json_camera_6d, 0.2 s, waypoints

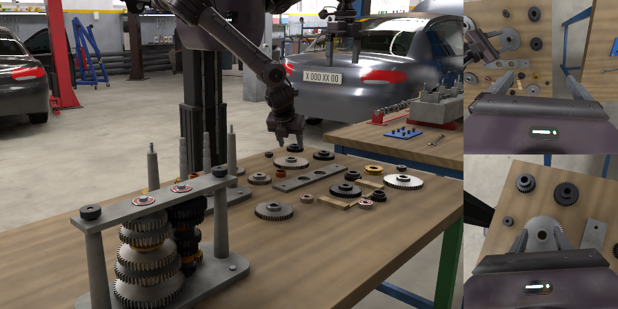R 192 -36 1386, 26 64 73, 90 11 -42, 53. L 354 -299 1368, 1 96 29, 83 -17 54, 110. Base. Camera 439, -1 -96 -29
{"right": {"position": [0.192, -0.036, 1.386], "rotation": [0.351, -0.762, 0.543, 0.899, 0.114, -0.422], "gripper": 0.053}, "left": {"position": [0.354, -0.299, 1.368], "rotation": [-0.563, -0.233, 0.793, 0.827, -0.170, 0.536], "gripper": 0.110}, "base": [0.000, 0.000, 0.000]}

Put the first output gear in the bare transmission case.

{"right": {"position": [0.193, -0.031, 1.387], "rotation": [0.353, -0.762, 0.543, 0.899, 0.114, -0.423], "gripper": 0.053}, "left": {"position": [0.354, -0.299, 1.368], "rotation": [-0.563, -0.232, 0.793, 0.827, -0.171, 0.536], "gripper": 0.110}, "base": [0.000, 0.000, 0.000]}
